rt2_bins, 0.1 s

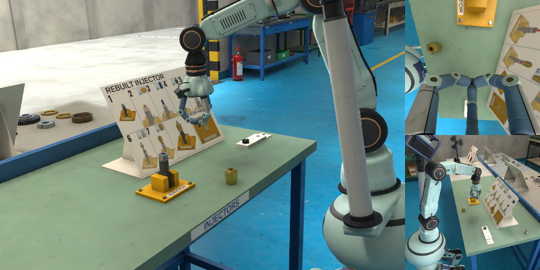R 380 182 999, -1 -2 -100, 90 -44 0, 7, tips 0 -12 133, 9 5 132, -10 5 132. Base. Camera -399 1185 1382, 58 -75 -31, -80 -60 -4

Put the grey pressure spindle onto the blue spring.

0 128 150 128 128 127 130 255 128 128 128 128 128 128 128 128 128 128 128 128
